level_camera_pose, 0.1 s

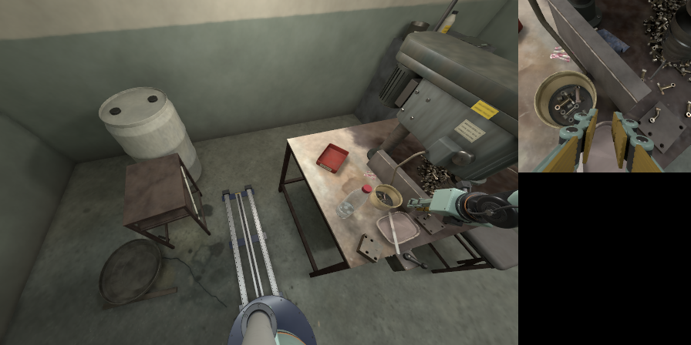R 689 702 304, 19 89 41, 90 1 -44, 26. Base. Camera 841, 0 83 56, 100 0 0
R672675326519589541590501456026 B500500500

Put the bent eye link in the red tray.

R680678316522590538585501448026
